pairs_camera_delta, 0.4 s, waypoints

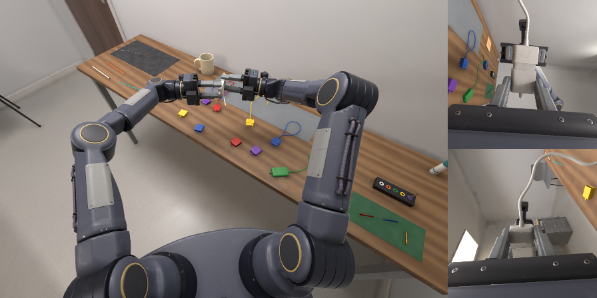R 3 -254 744, -98 -17 13, 1 57 82, 38. L -20 -218 719, 100 0 0, 0 -57 -82, 38. Camera 710, 0 -57 -82

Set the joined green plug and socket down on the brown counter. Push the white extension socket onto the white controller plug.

R: position x=-1 y=+3 z=-3 rotation rx=-0.1 ry=-0.2 rz=-0.4 grip=-11 | L: position x=+0 y=+0 z=+0 grip=-11
